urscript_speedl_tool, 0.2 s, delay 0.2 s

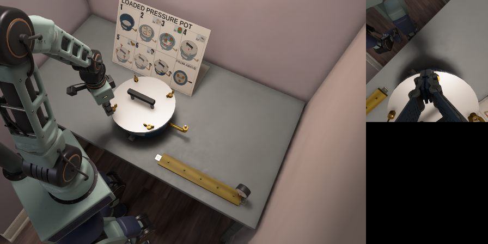R -270 916 542, 0 100 0, -56 0 83, 0. Camera 1072, 0 88 48, 100 0 0

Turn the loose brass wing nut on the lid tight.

speedl(in_tool([-0.111, 0.065, -0.002, 0.00, 0.00, 0.00]), a=5)
rq_move(255)
